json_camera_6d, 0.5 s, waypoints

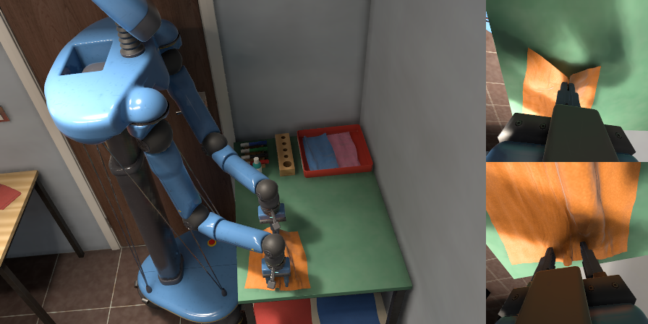R 123 427 1595, 11 71 69, 99 -7 -8, 50. L 122 254 1685, 18 71 68, 98 -13 -13, 2. Base. Camera 2217, -11 -71 -69
{"right": {"position": [0.123, 0.427, 1.595], "rotation": [0.009, -0.696, 0.718, 0.994, -0.074, -0.084], "gripper": 0.050}, "left": {"position": [0.122, 0.254, 1.685], "rotation": [0.004, -0.693, 0.721, 0.984, -0.126, -0.127], "gripper": 0.002}, "base": [0.000, 0.000, 0.000]}

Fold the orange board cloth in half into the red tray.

{"right": {"position": [0.124, 0.429, 1.598], "rotation": [0.008, -0.695, 0.719, 0.994, -0.074, -0.084], "gripper": 0.043}, "left": {"position": [0.122, 0.254, 1.685], "rotation": [0.004, -0.694, 0.720, 0.984, -0.127, -0.128], "gripper": 0.001}, "base": [0.000, 0.000, 0.000]}
